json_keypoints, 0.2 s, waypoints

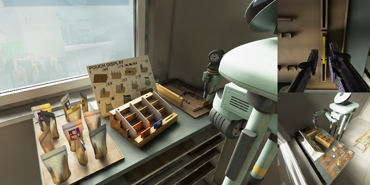R 500 -263 81, 0 0 -100, -100 0 0, 20. Base. Camera -19 571 585, 74 -48 -48, -55 -84 0
{"arm": {"points": [499.7, -263.0, 200.6, 519.7, -262.6, 80.6, 479.7, -262.6, 80.6]}, "base": [0.0, 0.0, 0.000]}

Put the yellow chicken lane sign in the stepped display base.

{"arm": {"points": [500.6, -261.9, 189.6, 520.6, -261.5, 69.6, 480.6, -261.5, 69.6]}, "base": [0.2, 0.0, -0.001]}
